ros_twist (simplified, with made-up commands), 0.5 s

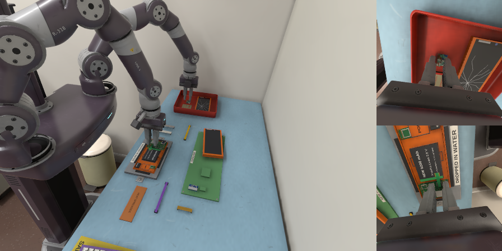R 310 70 41, 1 0 -100, -100 8 -1, 18. L 391 485 32, -1 0 -100, 100 -2 -1, 19. Base. Camera 494 -506 540, -7 82 -57, 99 13 7

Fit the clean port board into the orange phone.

right_twist: {linear: {x: 0.096, y: -0.089, z: 0.031}, angular: {x: 0.01, y: 0.00, z: -0.86}}
right_gripper: {position: 0.018}
left_twist: {linear: {x: 0.012, y: -0.097, z: 0.070}, angular: {x: -0.08, y: 0.00, z: -0.02}}
left_gripper: {position: 0.019}
cmd_vel: {linear: {x: 0.000, y: 0.000}, angular: {z: 0.000}}
